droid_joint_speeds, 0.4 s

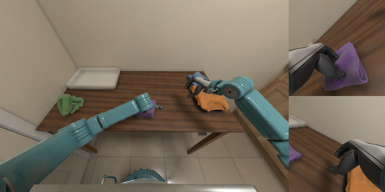R joints 30 49 -19 115 47 -62 39, 537 -255 952, 16 35 -92, 98 0 18, 41, tips 15 19 124, 21 75 125, 4 75 125. L joints 51 7 -66 91 6 -89 71, 514 -1 828, 2 0 -100, -99 -11 -2, 50, tips 16 -15 125, 21 -79 125, 4 -80 125. Torso joints 300. Base. Head 0 49. Camera 149 0 1353, 66 0 -75, 0 -100 0

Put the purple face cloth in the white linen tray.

[0.00, 0.00, 0.00, 0.00, 0.00, 0.00, 0.00, 0.57, 0.000, 0.000, 0.000, 0.000, 0.000, 0.000, 0.000, 0.000, 0.000, -0.03, 0.23, -0.04, 0.28, 0.21, 0.25, -0.37, 0.49, 0.000, 0.000, 0.000, 0.000, 0.000, 0.000, 0.000, 0.003, 0.000, 0.000, 0.000, 0.000, 0.000, 0.00, 0.00]
